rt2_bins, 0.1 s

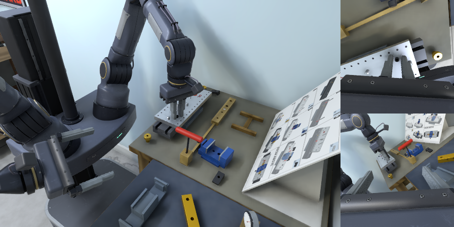R 395 -207 149, 34 93 -17, 83 -38 -40, 110. L 424 109 76, 0 1 -100, -45 -89 -1, 17. Base. Camera 729 -433 547, -42 68 -60, 84 54 2

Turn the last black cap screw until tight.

0 128 128 128 128 128 128 0 128 128 128 127 127 169 215 128 128 128
